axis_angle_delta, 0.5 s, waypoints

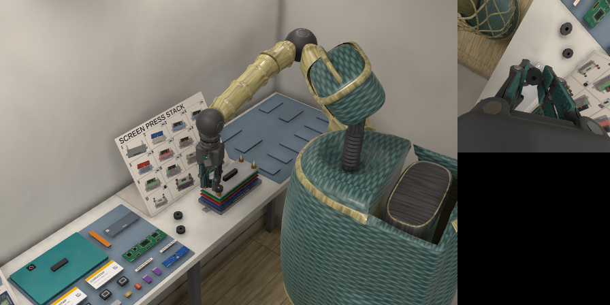R 524 -78 154, 0 0 -100, 98 21 0, 27. Base. Camera -268 1083 1306, 43 -68 -59, -85 -53 1

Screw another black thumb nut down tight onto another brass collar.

position: 2.0 -10.6 -1.0; rotation: 0.00 0.00 1.00 45.0; gripper: 1.8
base: 0.0 0.0 0.0
